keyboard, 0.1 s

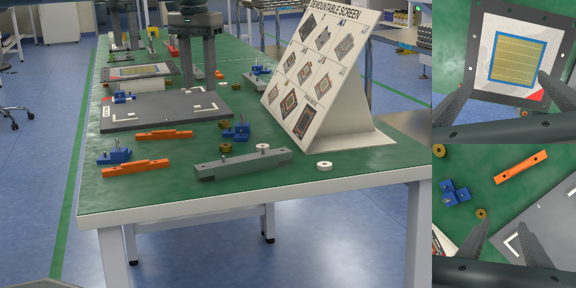R -58 283 1245, 0 100 1, -79 -1 61, 55. L -310 253 1765, 0 100 0, 51 0 -86, 128. Base. Camera 385, -2 33 94, 100 7 0

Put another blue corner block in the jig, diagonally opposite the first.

R> d19 s20 e4
